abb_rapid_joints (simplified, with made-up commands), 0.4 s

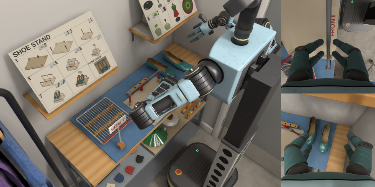R joints -22 38 20 134 -133 69 -90, 452 -320 281, 68 18 -71, 26 -97 0, 93, tips 19 -55 131, 19 54 131, -19 54 131, -19 -54 131. L joints 40 48 -88 123 33 -77 81, 314 129 90, 16 -2 -99, -99 0 -16, 22, tips 19 19 131, 19 -19 131, -19 -18 131, -19 19 131. Torso joints 870. Base. Camera -241 875 1253, 46 -47 -75, -73 -68 -2
T_ROB_R: MoveAbsJ [-21.6,38.0,20.2,134.0,-133.2,68.6,-90.3], v10, fine, tool0;
T_ROB_R: g_MoveTo 93.0;
T_ROB_R: Set_thumb [18.6,-54.8,131.0];
T_ROB_R: Set_index [18.6,54.4,131.2];
T_ROB_R: Set_middle [-18.6,54.4,131.2];
T_ROB_R: Set_ring [-18.6,-54.4,131.2];
T_ROB_L: MoveAbsJ [40.0,47.9,-88.0,123.0,33.5,-76.9,80.5], v10, fine, tool0;
T_ROB_L: g_MoveTo 21.5;
T_ROB_L: Set_thumb [18.8,19.1,131.2];
T_ROB_L: Set_index [18.6,-18.6,131.3];
T_ROB_L: Set_middle [-18.6,-18.5,131.1];
T_ROB_L: Set_ring [-18.6,18.8,131.0];
Set_torso [870.1];
Set_base [0.0,0.0,0.0];

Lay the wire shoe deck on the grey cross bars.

T_ROB_R: g_MoveTo 93.2;
T_ROB_R: Set_thumb [18.6,-55.1,131.5];
T_ROB_R: Set_index [18.6,54.8,131.1];
T_ROB_R: Set_middle [-18.6,54.8,131.1];
T_ROB_R: Set_ring [-18.6,-54.8,131.1];
T_ROB_L: MoveAbsJ [40.5,48.6,-87.5,124.9,34.1,-78.2,80.8], v20, fine, tool0;
T_ROB_L: g_MoveTo 23.2;
T_ROB_L: Set_thumb [18.8,20.0,131.2];
T_ROB_L: Set_index [18.6,-20.1,131.2];
T_ROB_L: Set_middle [-18.6,-20.0,131.0];
T_ROB_L: Set_ring [-18.6,20.4,131.0];
Set_base [-0.2,0.1,0.0];
